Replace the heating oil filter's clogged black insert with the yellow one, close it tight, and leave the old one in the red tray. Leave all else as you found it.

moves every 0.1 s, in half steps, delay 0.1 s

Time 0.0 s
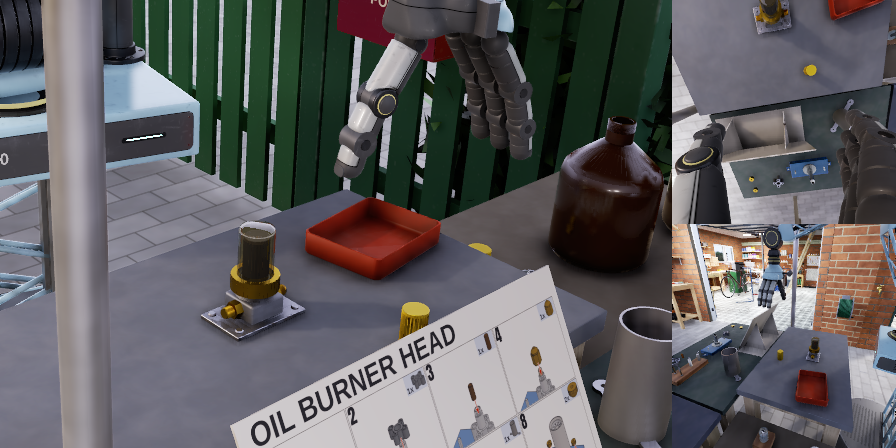C526 R529595493500600500584500554152t500408676i530590678m500590678r470590678e437493555

hold
Ri500503499r500503499
Ri500513494r500513494
Ri500520490r500520490
Ri500528482r500528482
Ri500522485r500522485
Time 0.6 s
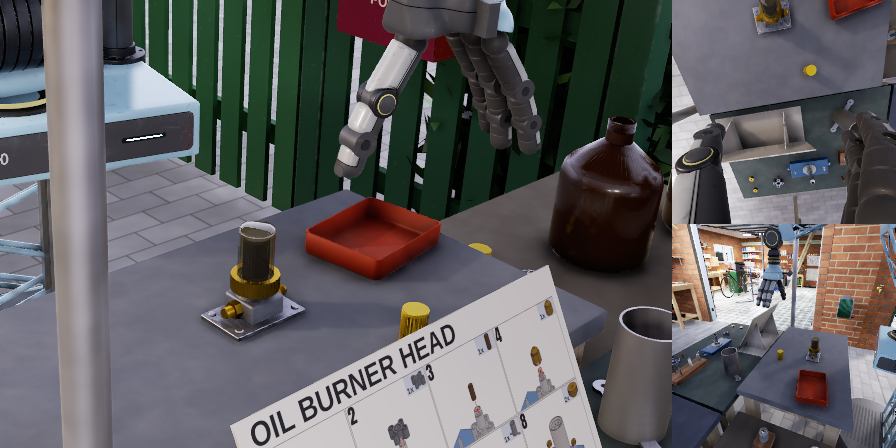C526 R529595493500600500584500554152t500407676i530613666m500590678r470613666e437493555

Ri500515489r500515489
Ri500508494r500508494
hold
hold
R491506510500512500500t500504500m500497500
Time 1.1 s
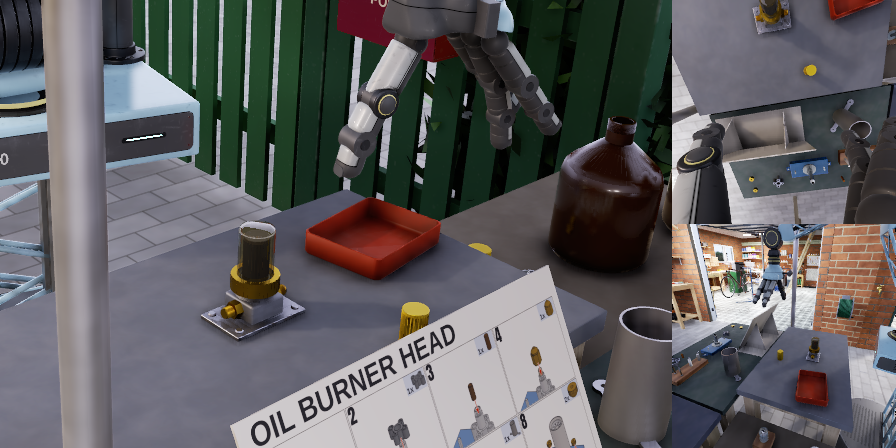C526 R529595493500600500584500554152t500407676i530624658m500590678r470624658e437493555

R475516526500530500500t500507500m500493500
R456528546499550499500t500510500m500490500
R441538560499568499500t500511500m500489500
R432544571501580499500t500510499m500489499
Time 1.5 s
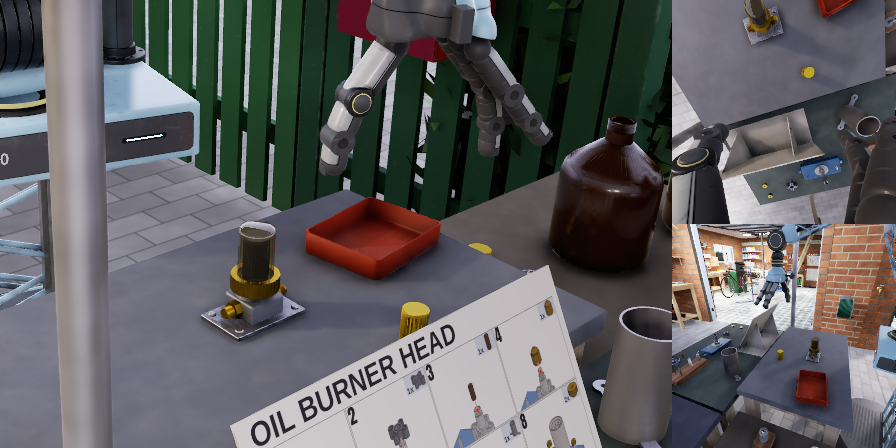C526 R522599499500600499595500530142t500416676i530624658m500581679r470624658e432489563

R428546572501584499500t500508499m500489499
R428548572501584501500t500507499m500490499
R429548573501584501500t500506500m500490500
R429548574501586501500t500507500m500489500
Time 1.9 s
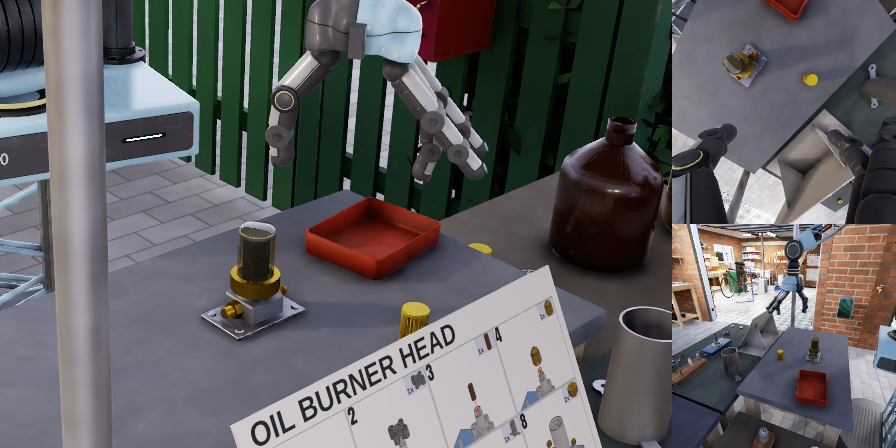C526 R508609514500600500596500471119t500425676i530624658m500568678r470624658e424484575

R428546572500586500500t500507500m500488500
R432544571500582500500t500508500m500489500
R436542566503574500500t500509500m500495500
R446536554503562500500t500509500m500496500
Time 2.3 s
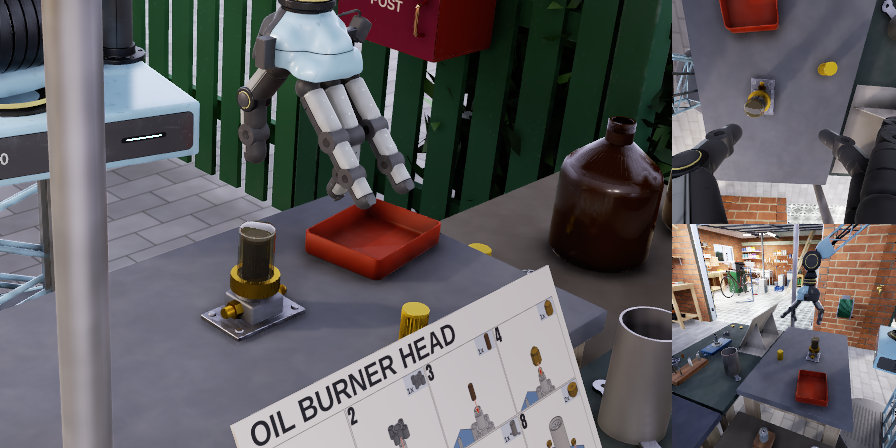C526 R494619529500600499562499422099t500433676i530624658m500555678r470624658e416481584

R460526539501546501500t500509500
R477516523501528501500t500505500m500499500
R492506509500512500500t500506500i500499500m500485499r500499500
Rt500499500i500501499m500499501r500501499
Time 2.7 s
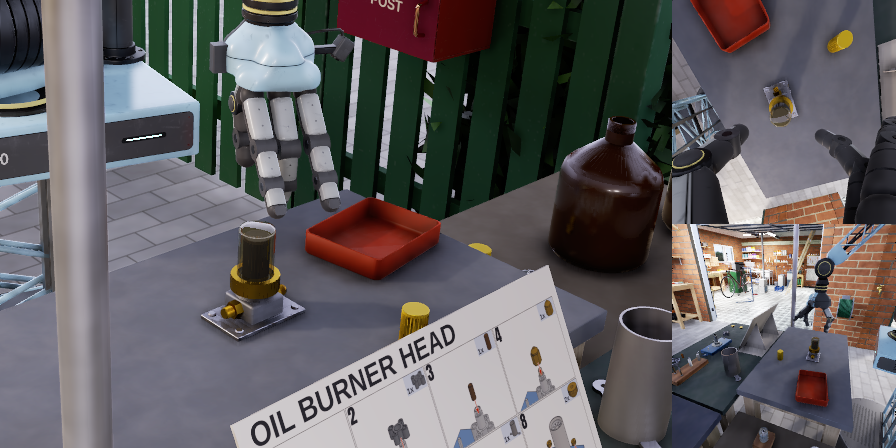C526 R486624537500600500537500407089t500441676i530624658m500553678r470624658e413480587

Rt500501500
R500500500t500499500m500502501
R497506500501514501500t500503500
R496514502501538501500t500505500
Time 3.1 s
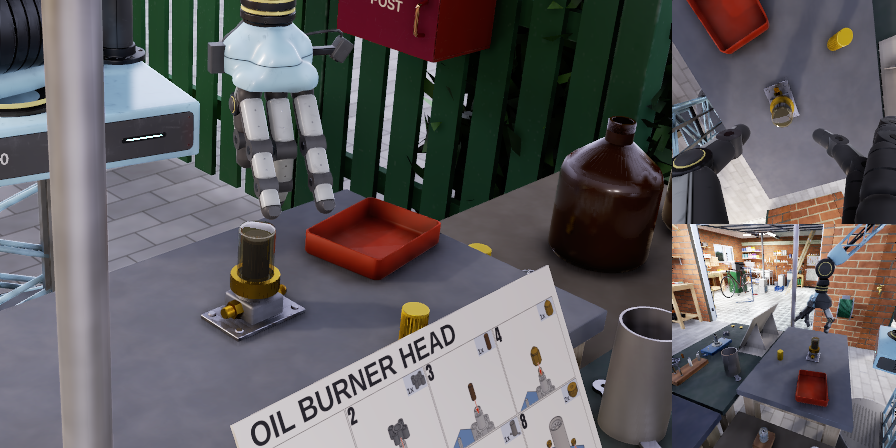C526 R486624537500600500536500407085t500442676i530622659m500550679r470622659e413480587

R496524502500562500500
R495530503500576500500t500505500
R495534503500584500500t500505500
R496536502500586500500t500502500m500495499
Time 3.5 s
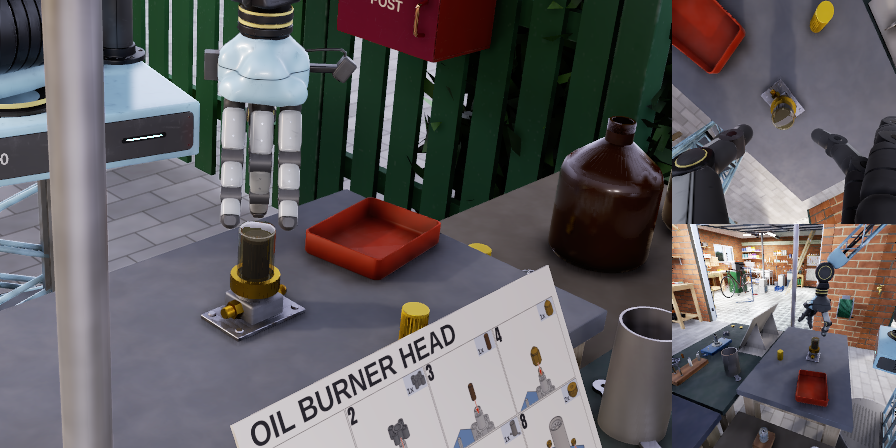C526 R485629537500600500491500400078t500446676i530623659m500548679r470623659e417481585

R497536503500586500500t500507499i500499501m500487498r500499501
R497534503499586499500t500501500i500502498m500500499r500502498
R499534501500588500500t500501500m500504500r500503497
R500536500500588500500m500508501r500503497
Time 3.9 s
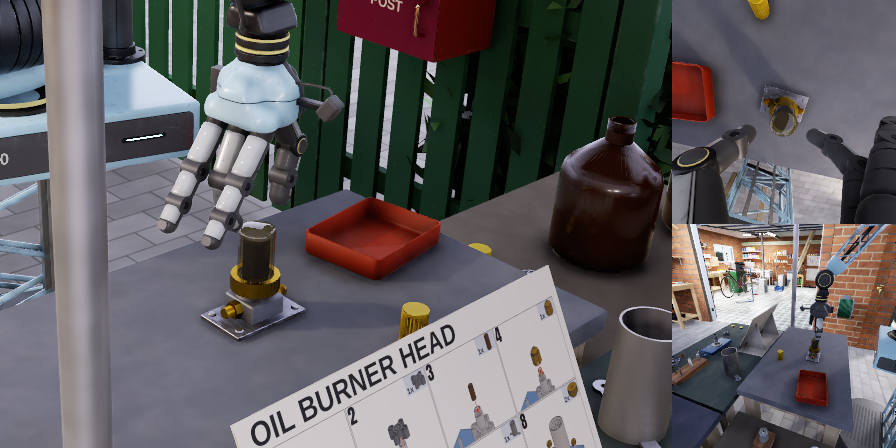C526 R485636538500600500434500425068t500450676i530622659m500542677r470622659e422482583

R500536500500590500500i500503497r500503497
R499536501499590499500r500504496
R500536500499590499500i500504496r500504496
R500538500500592500500
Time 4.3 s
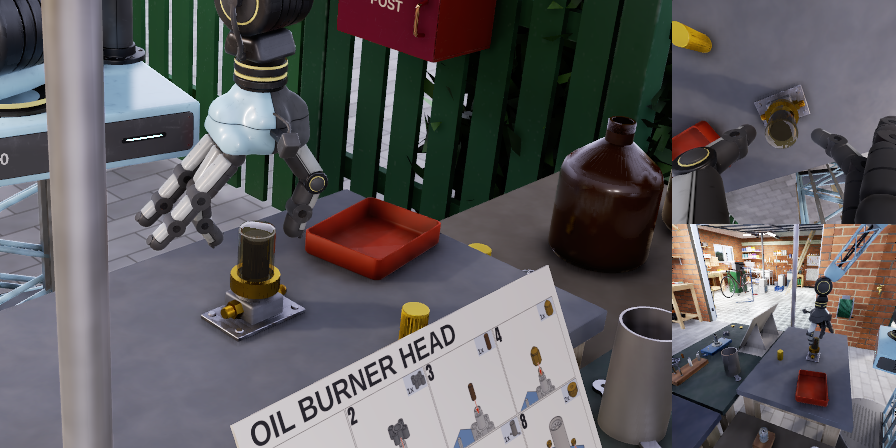C526 R485644538500600500402500479075t500450676i530622660m500548678r470622659e429484581

R500538500500594500500
R500530500500576500500
R499520499500552500500r500503497
R499514499500534500500
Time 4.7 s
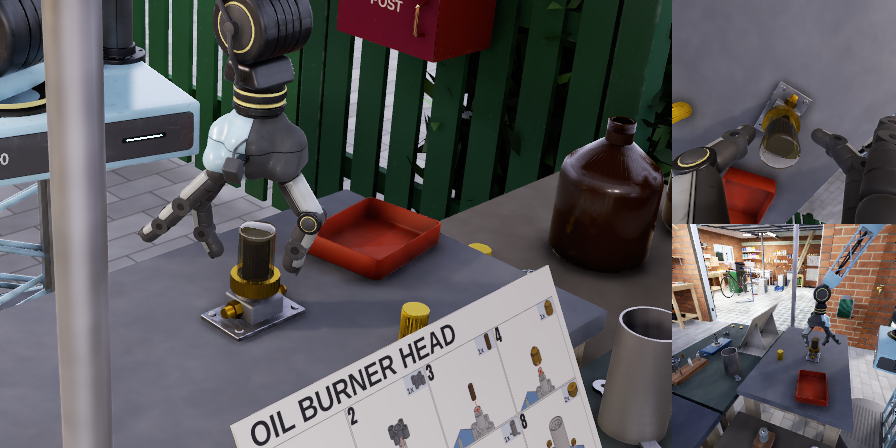C526 R485651538500600500409499541075t500450676i530622659m500548678r470622660e436486580

R500512500500530500500r500504496
R500512500500528500500
R500512500500528500500r500503497
R499512501500530500500e527506518
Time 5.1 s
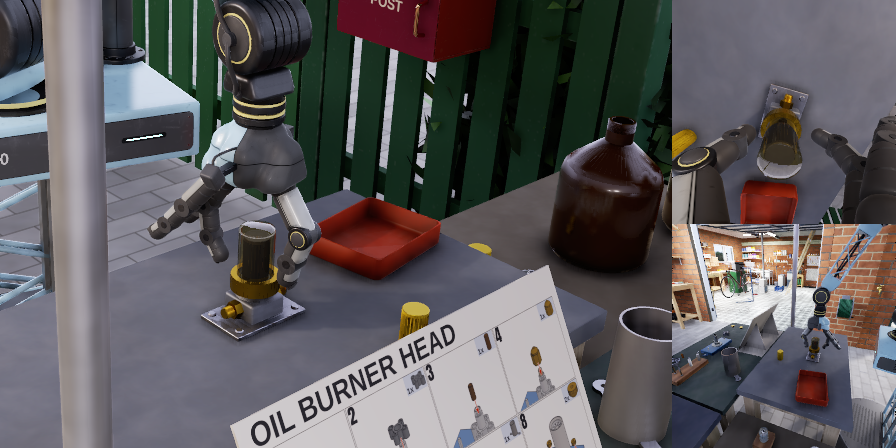C526 R485654538500600500419499559075t500450676i530622659m500548678r470621660e439487580

R500512500500530500500e537510533
R501512501499530499500e543512541
R500514500499532499500r500503497e545514540
R497514500500534500500e546516541
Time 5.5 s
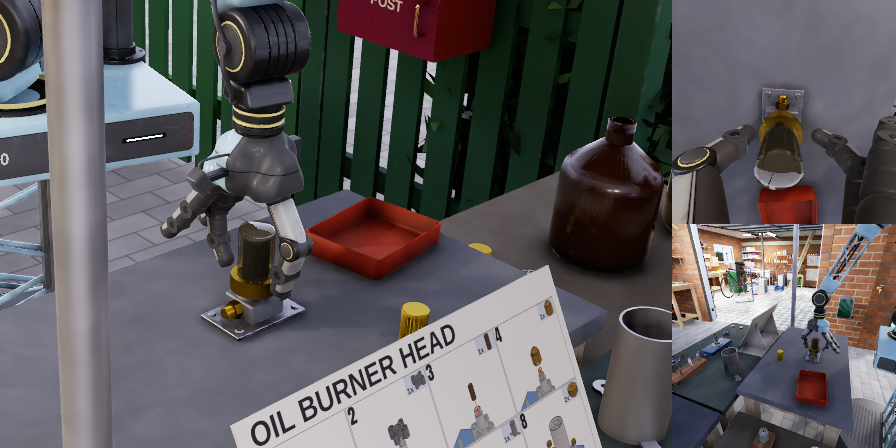C526 R485656538500600500432500574075t500450676i530622659m500548678r470620661e447489587

R500510500500526500500e536514532
Rr500503497
hold
Rr500503497
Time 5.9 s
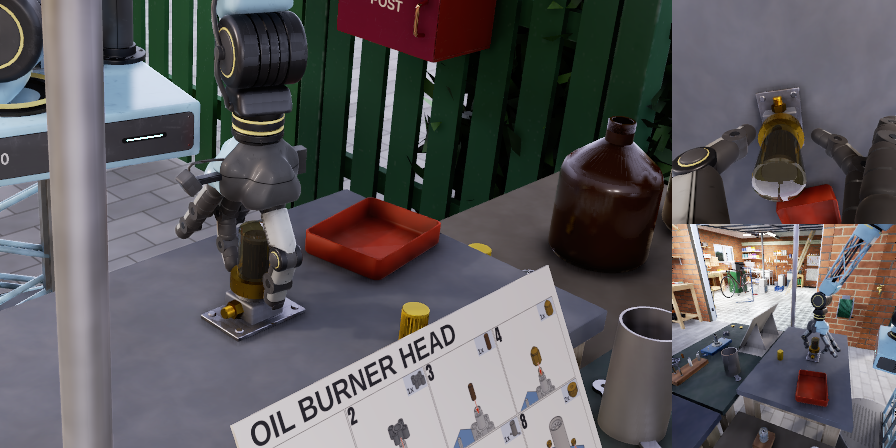C526 R485657538500600500444500583075t500450676i530622659m500548678r470619662e452491591

Ri500503497m500499500r500506494
R500500500t500504500m500496500
R501498499t500507500m500493500e508504509
R504498498t500511500m500490500e509504511
